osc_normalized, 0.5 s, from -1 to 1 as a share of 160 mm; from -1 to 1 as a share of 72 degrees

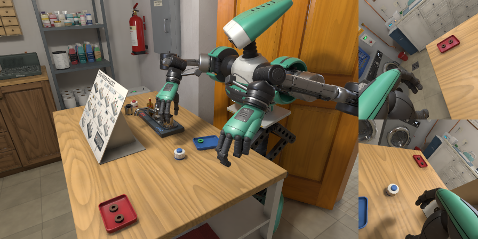R 514 23 123, -2 1 -100, 85 53 -1, 64, tips 15 8 124, 24 86 125, 7 86 125, -10 40 66, -22 39 59. L 545 429 171, 0 0 -100, -98 -21 0, 40, tips 14 -19 124, 24 -74 125, 7 -74 125, -10 -40 66, -21 -39 59. Base. Camera 904 801 519, -43 -79 -43, -87 49 -3

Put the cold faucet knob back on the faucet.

[0.172, 0.594, -0.247, 0.002, 0.003, 0.103, -0.32, 0.000, 0.000, 0.000, 0.000, 0.000, 0.000, 0.000, 0.000, 0.000, 0.000, 0.000, 0.000, 0.000, 0.000, 0.000, 0.000, 0.000, 0.000, 0.000, 0.000, 0.000, 0.16, 0.000, 0.000, 0.000, 0.000, 0.000, 0.000, 0.000, 0.000, 0.000, 0.000, 0.000, 0.000, 0.000, 0.000, 0.000, 0.000, 0.000, 0.000]
